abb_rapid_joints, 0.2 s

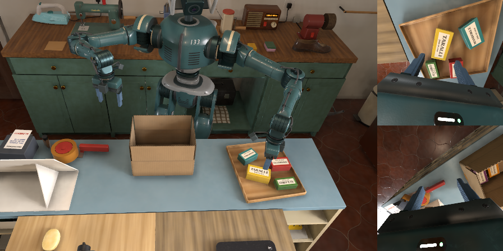R joints 91 48 -76 104 94 -104 56, 450 -216 241, 0 0 -100, 1 100 0, 80. L joints 80 73 -82 83 87 -89 102, 459 484 132, 0 1 -100, -100 -3 0, 72. Torso joints 450. Base. Camera 1307 334 1056, -70 -16 -69, -28 96 6
T_ROB_R: MoveAbsJ [91.1,48.0,-76.1,103.5,94.2,-104.1,56.5], vmax, fine, tool0;
T_ROB_R: g_MoveTo 79.9;
T_ROB_L: MoveAbsJ [80.0,72.5,-81.6,83.3,86.8,-88.5,102.1], vmax, fine, tool0;
T_ROB_L: g_MoveTo 72.5;
Set_torso [450.3];
Set_base [0.0,0.0,0.0];

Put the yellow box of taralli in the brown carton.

T_ROB_L: MoveAbsJ [78.6,72.3,-81.9,83.0,86.6,-86.8,102.0], vmax, fine, tool0;
